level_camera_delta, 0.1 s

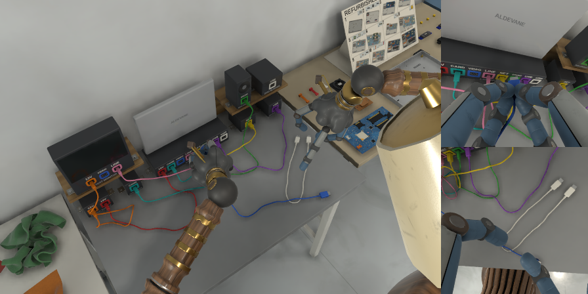R 241 965 777, -38 92 13, 86 40 -30, 32, tips 0 -26 163, 146 0 158, 0 26 162, -146 0 158. L -98 1021 750, -22 51 83, 18 -82 55, 7, tips 0 12 179, 13 0 180, 1 -14 180, -14 1 180. Base. Camera 1184, -4 80 60, 100 5 0

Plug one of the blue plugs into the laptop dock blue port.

R514507493492511483501t500501499i500500500m500499500r500500500 L479512501491495518493i499500500m497505497r505498497 B500500500
